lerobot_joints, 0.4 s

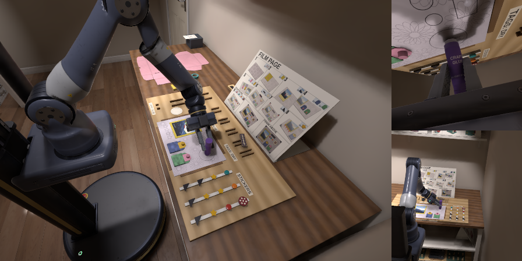R joints -1 53 92 -65 58 138, 504 -166 67, 1 -77 -64, 100 1 1, 23. Torso joints 502. Base. Camera 307 -550 594, 25 65 -72, 94 -35 1
{"j1.pos": -0.7, "j2.pos": 52.7, "j3.pos": 92.1, "j4.pos": -64.8, "j5.pos": 58.4, "j6.pos": 138.3, "grip.pos": 21, "t1.pos": 502.4, "forward.pos": 0.0, "left.pos": 0.0, "turn_left.pos": 0.0}

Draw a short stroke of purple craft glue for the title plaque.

{"j1.pos": -0.7, "j2.pos": 51.4, "j3.pos": 96.3, "j4.pos": -65.9, "j5.pos": 57.3, "j6.pos": 141.0, "grip.pos": 0, "t1.pos": 502.2, "forward.pos": 0.2, "left.pos": 0.1, "turn_left.pos": 0.0}
